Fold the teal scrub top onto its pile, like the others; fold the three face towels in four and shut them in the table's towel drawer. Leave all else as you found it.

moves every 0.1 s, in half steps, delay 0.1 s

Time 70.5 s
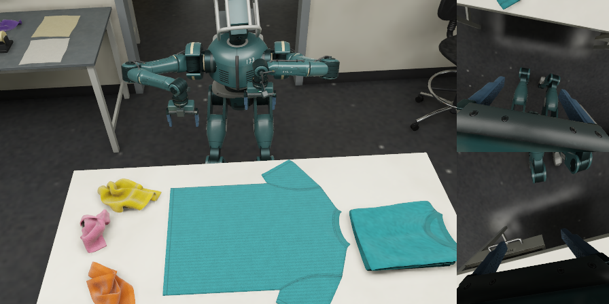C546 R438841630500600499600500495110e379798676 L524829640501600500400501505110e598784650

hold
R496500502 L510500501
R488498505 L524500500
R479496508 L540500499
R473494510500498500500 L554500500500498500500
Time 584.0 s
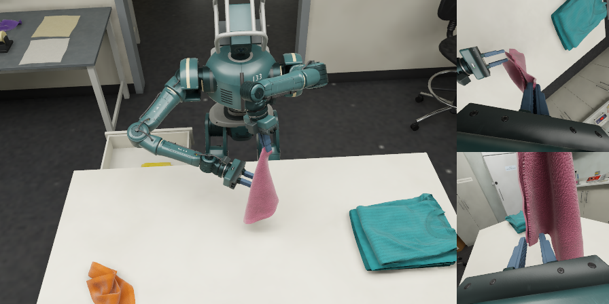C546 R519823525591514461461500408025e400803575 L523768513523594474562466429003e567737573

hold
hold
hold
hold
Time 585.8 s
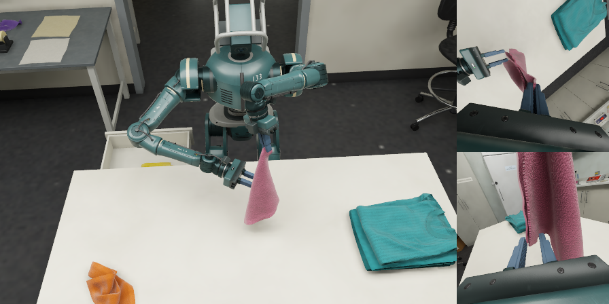C546 R519823525591514461461500408025e400803575 L523768513523594474562466429003e567737573

hold
hold
hold
hold
hold
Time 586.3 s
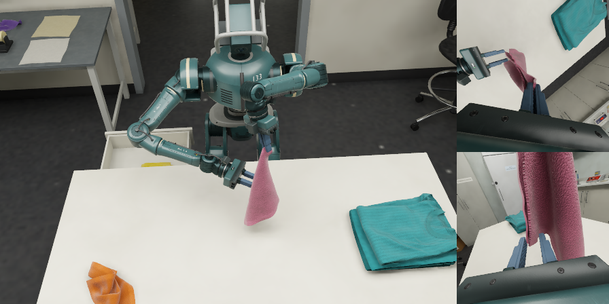C546 R519823525591514461461500408025e400803575 L523768513523594474562466429003e567737573

hold
hold
hold
hold
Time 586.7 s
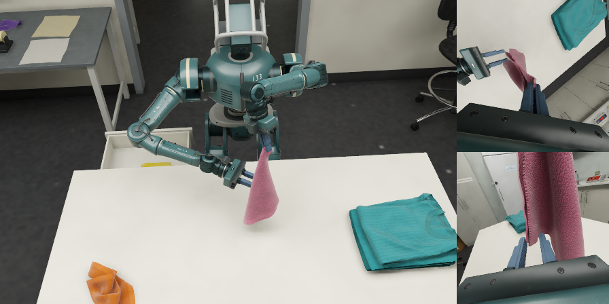C546 R519823525591514461461500408025e400803575 L523768513523594474562466429003e567737573

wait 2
R500498502
R500496504500500500503
R500496506
R500496506500500500504
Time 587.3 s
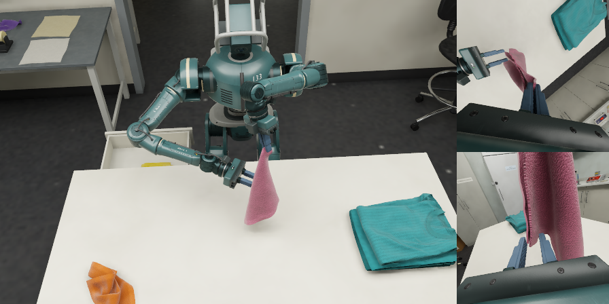C546 R519823526591514461461500408028e400803575 L523768513523594474562466429003e567737573

R500496506
R500496506
hold
hold
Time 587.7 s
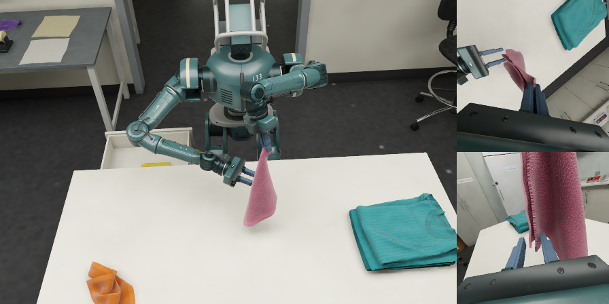C546 R519822527591514461461500408029e400802575 L523768513523594474562466429003e567737573

hold
hold
hold
hold
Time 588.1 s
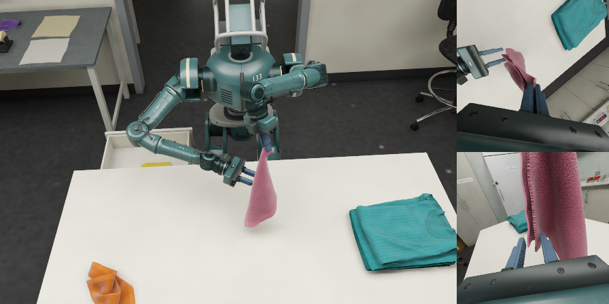C546 R519822527591514461461500408029e399802575 L523768513523594474562466429003e567737573

hold
hold
hold
hold
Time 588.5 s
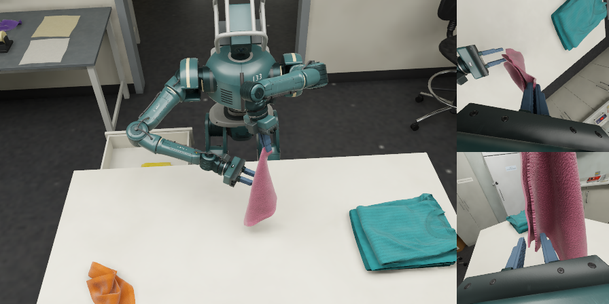C546 R519822527591514461461500408029e399802575 L523768513523594474562466429003e567737573

hold
hold
hold
hold
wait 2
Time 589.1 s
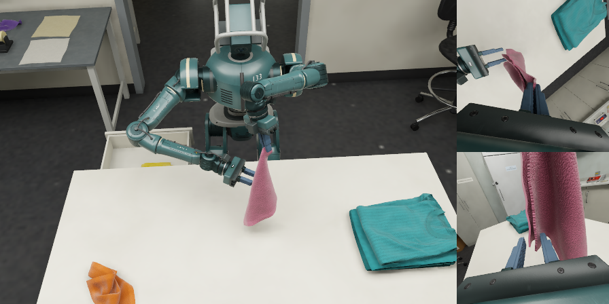C546 R519822527591514461461500408029e399802575 L523768513523594474562466429003e567737573

hold
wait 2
R498500498500504500500
R498500496500508500495
R496498494500512500500
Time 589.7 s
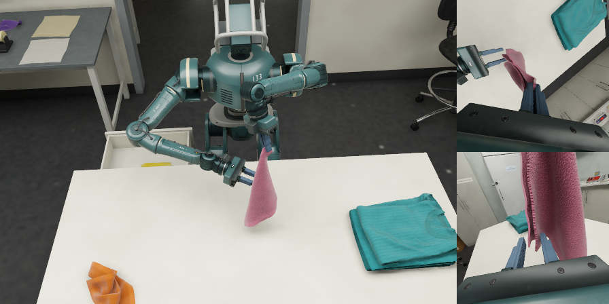C546 R519822527591514460460500408029e399802575 L523768513523594474562466429003e567737573

R496498492500516500495
R496500490500518500500
R498500492500518500500
R500500492500516500500
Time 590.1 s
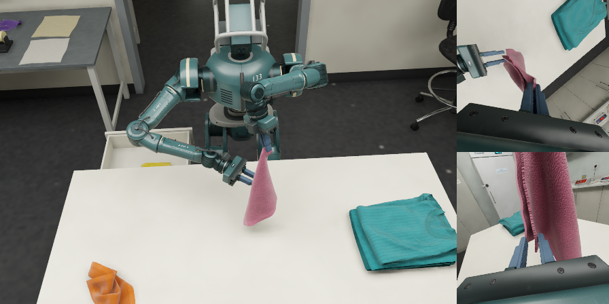C546 R518822525586514451450500413022e400800574 L523768513523594474562466429003e567737573

R504500490500516500500
R508502490500516500500
R510502492500516500497e522496482
R506502494500514500500
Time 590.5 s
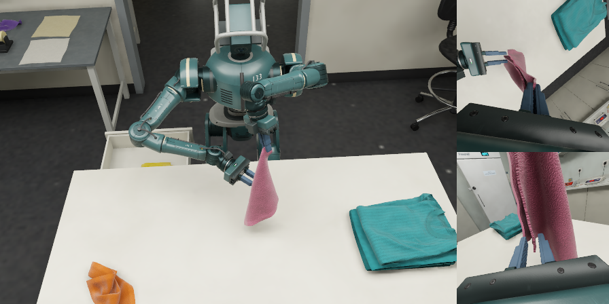C546 R519822523580514441441500420022e403800572 L523768513523594474562466429003e567737573

R504502494500510500500
hold
hold
hold
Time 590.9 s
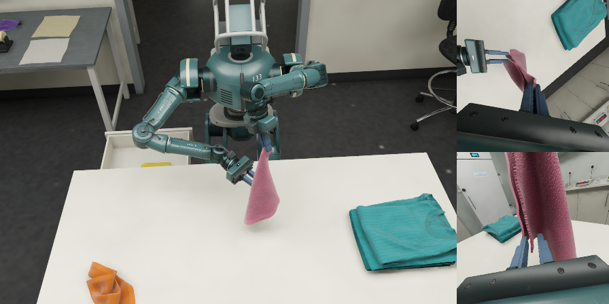C546 R520822522575514435435500424019e406800570 L523768513523594474562466429003e567737573

hold
hold
hold
R500502498
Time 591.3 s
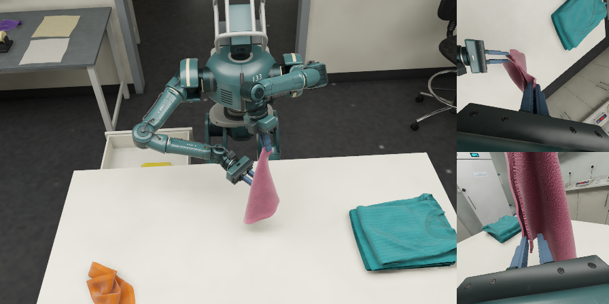C546 R520822522575514435435500424019e406800570 L523768513523594474562466429003e567737573

R502504494
R502504492
R502504494
R500502496
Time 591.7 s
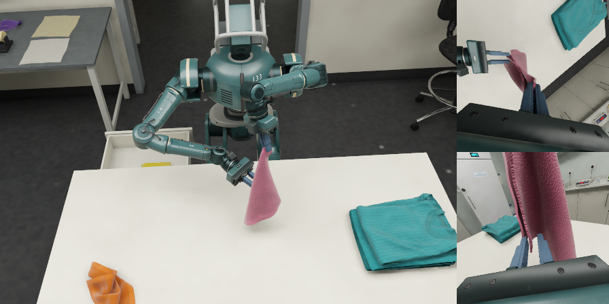C546 R520823521575514435435500424019e406800570 L523768513523594474562466429003e567737573

hold
hold
hold
hold
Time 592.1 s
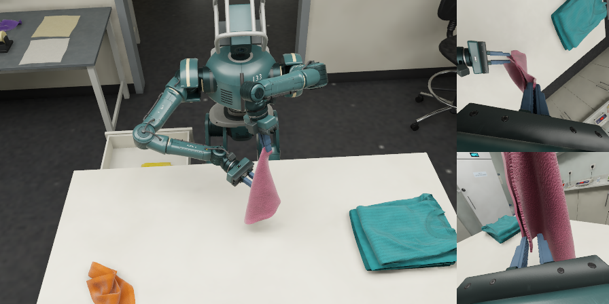C546 R520823520575514436435500424019e406800570 L523768513523594474562466429003e567737573

hold
R500500500500500500481
hold
hold
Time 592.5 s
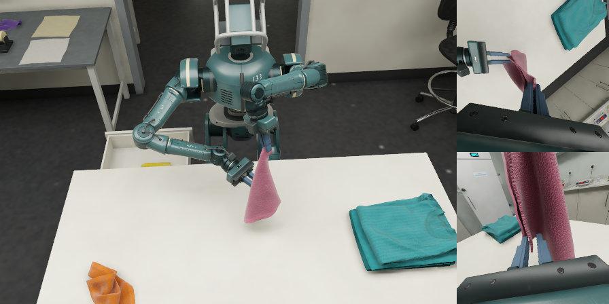C546 R520823520575514435435500424012e406800570 L523768513523594474562466429003e567737573

hold
hold
hold
hold
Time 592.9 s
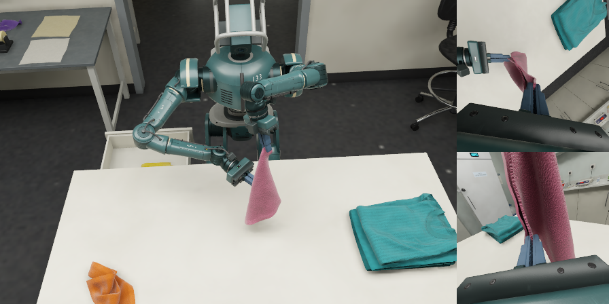C546 R520823520575514435435500424003e406800570 L523768513523594474562466429003e567737573

hold
hold
hold
hold
hold
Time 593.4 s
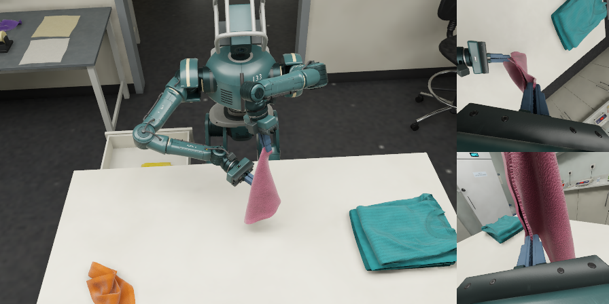C546 R520823520575514435435500424003e406800570 L523768513523594474562466429003e567737573

hold
hold
hold
hold
hold
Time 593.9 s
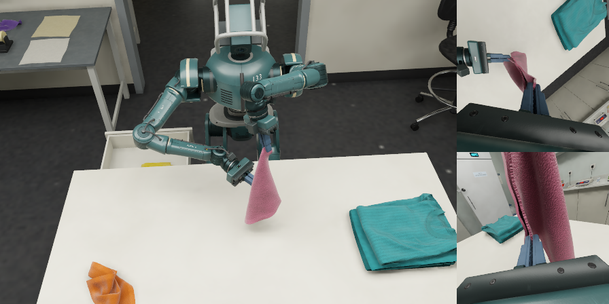C546 R520823520575514436435500424003e406800570 L523768513523594474562466429003e567737573

hold
hold
hold
Re502488496
Re506466488
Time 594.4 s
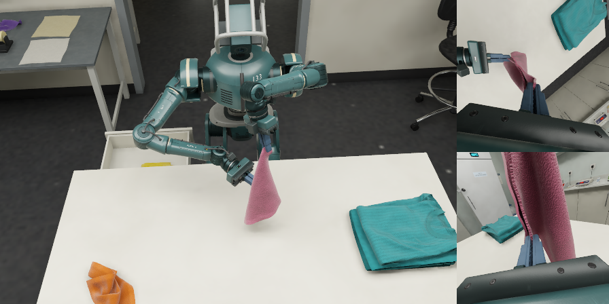C546 R520823520575514436435500424003e406800570 L523768513523594474562466429003e567737573

Re512446480
Re518438478
Re522442480
R500498500e522438482
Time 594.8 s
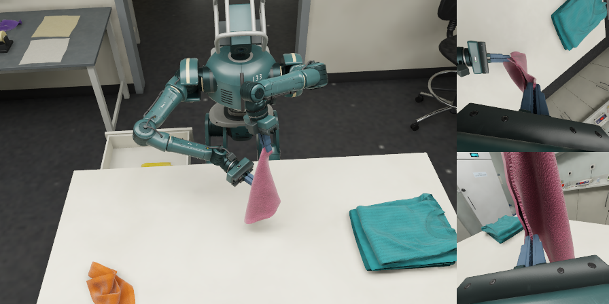C546 R520824520575514436435500424003e409791566 L523769513523594474562466429003e567737573

R498498500e522442484
R494494502502500502500e510452494 L502500502500502500500
R490494506504498506500 L502502506500504502500
R486494510506496508500 L504502508500506502500
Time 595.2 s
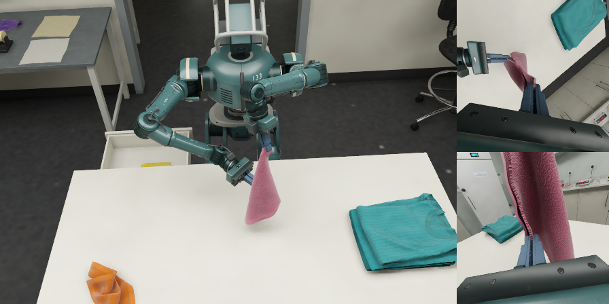C546 R520823521575514436435500424003e413779564 L523768514523594474561466429003e567736573

R484490512506494508500 L504500510502506502500
R480490514506494510500 L506502512502508500500
R478486514508492510500 L506504512502510500500
R476484515508492512500 L508504512502510502500
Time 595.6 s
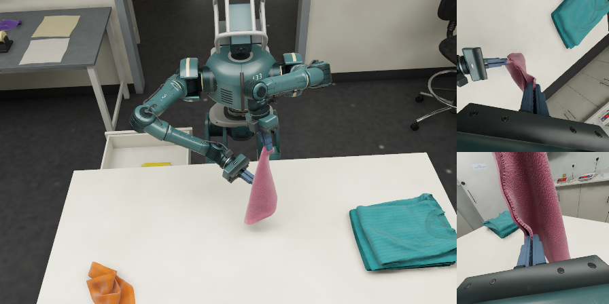C546 R516821523576522439438499422003e409773566 L524769516520594474558467426003e571737573

R474484517510492514500 L508504514504512502500
R470482519510490516500 L508506516504514502500
R466480521512490516500 L508506518504514502500
R463478523512490516500 L510504520504516502500
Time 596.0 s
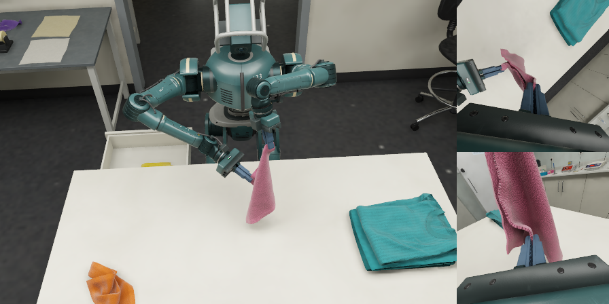C546 R510818527577533445443499418003e405762571 L526770519517595474551469420003e576737574

R463478523512488518500 L510504520504516502500
R463478525512488518500 L510506520504516502500
R463478523514488518500 L510506520504516502500
R463478523512488518500 L510506520504518504500
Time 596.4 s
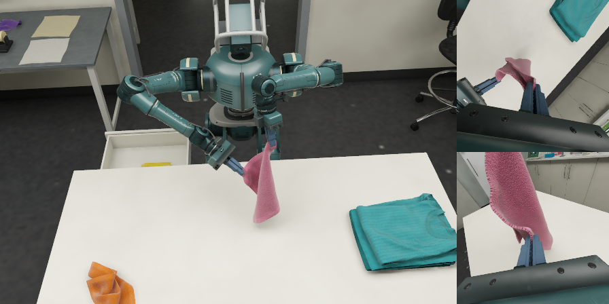C546 R502813532576547455449499414002e402747580 L527771523513596475543472414003e582738575

R467476523512488518500 L510508520504518504500
R476476519510488516500e505454540 L508510520504514502500
R480478514506490516500e499472530 L506510520504512502500
R478482512506492516500e495482526 L504512520504512504500
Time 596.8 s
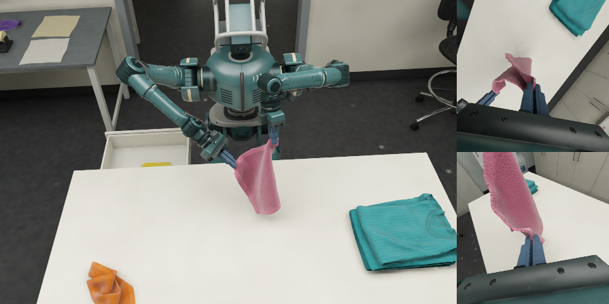C546 R496808536572560465457500410002e402735589 L529773527508597476533475409003e588740576

R478476516506490518500e491484528 L505514524506516504500
R476470519508486520500 L507516526506518504500
R474468519508486520500 L507514528506518506500
R474470517508486520500e484500520 L507514528504516506500
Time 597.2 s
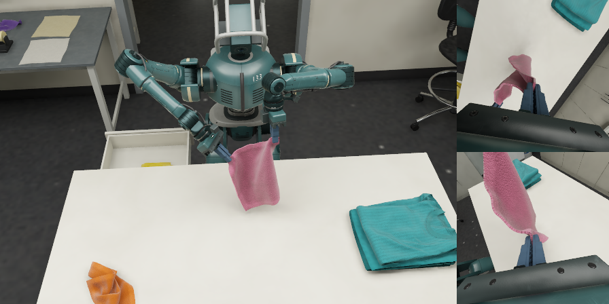C546 R491804540566570473464498407002e401732595 L531776532503598479524479405003e593742577

R474470519508486520500e482506514 L509516528504516504500
R472470517508488520500e484508510 L507516528506518504500
R474468519508488520500e488506508 L507516528506518506500
R474470519508486520500e492508504 L507516526506516506500
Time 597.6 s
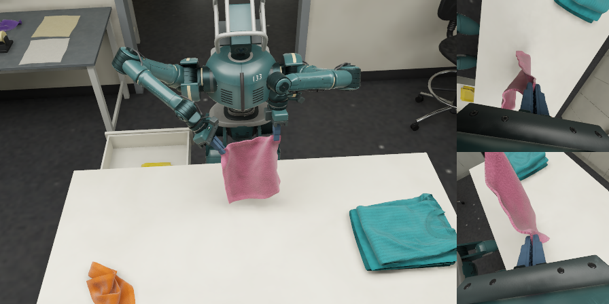C546 R485797543557581482472498404002e398732599 L532779538497598482513482402003e599745579

R476472519508486520500e494506500 L507516528506514504500
R478478518506486522500e498506494 L505516530506512502500
R484484518504486522500e504502490 L505518530508508502500
R488490518504486522500e506502488 L503522530510502500500
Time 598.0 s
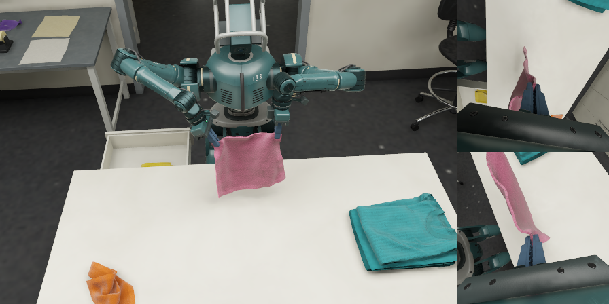C546 R479791547545589491482499402002e396733599 L534782544492599486503486401003e604749581

R492494518504486520500e510498486 L501522530510500500500
R492494518502488520500e514492492 L501520530508500500500
R492494516502488518500e514488494 L501518528508500500500
R492492514502490518500e512494492 L501516526508500500500
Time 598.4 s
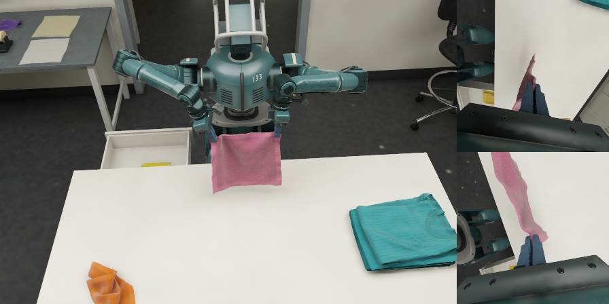C546 R477789551531595496491499400002e398733597 L534787550491599492502492400003e607751581

R492494512502490516500e510498490 L502514522506500500500
R494496512502490514500e508500492 L502514520506500500500
R496496512502492512500 L502512518506502500500
R496496510502494510500 L502510514
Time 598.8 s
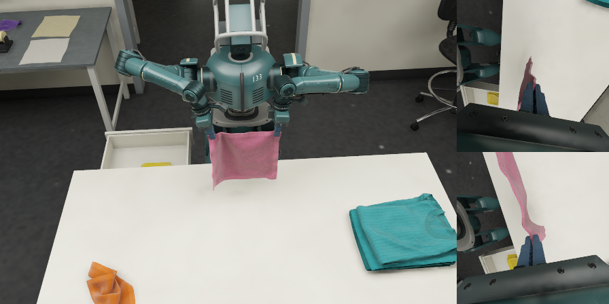C546 R475788554520598499498499400002e401732595 L534790555491600497502497400003e608752582

R496496506500494508500 L502508512504500500500
R496496504500494506500 L500506510
L500504506
hold
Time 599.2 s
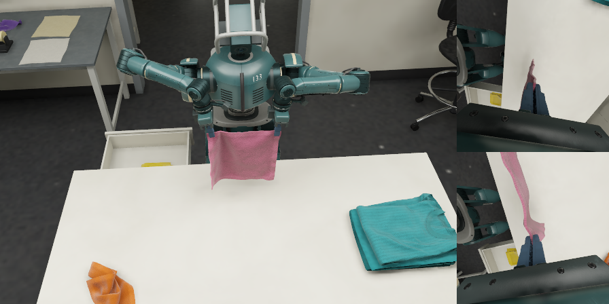C546 R474787555514599500502499400002e402730595 L535792558491600499502499400003e609753582

hold
hold
hold
hold
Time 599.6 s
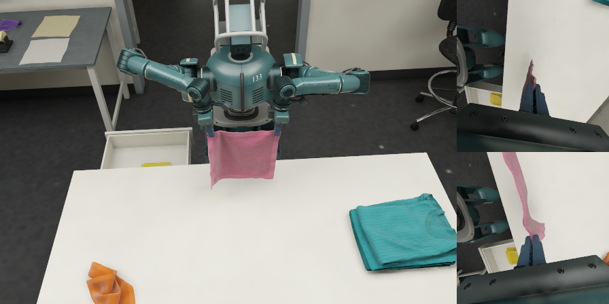C546 R474787555514599500502500400002e403730595 L535792558491600499502499400003e609753582

E500502
R500500502 E500514
E500532
E500546
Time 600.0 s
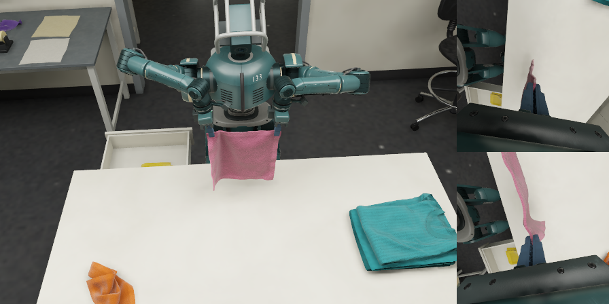C546 R474787556514599500502500400002e403730595 L535792558491600499502499400003e609753582

E500542
hold
hold
hold
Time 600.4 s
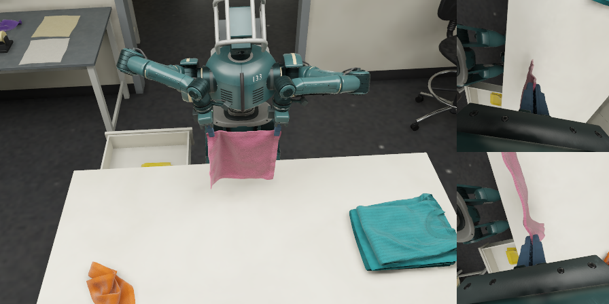C546 R474787556514599500502500400002e403730595 L535792558491600499502499400003e609753582

hold
hold
hold
hold
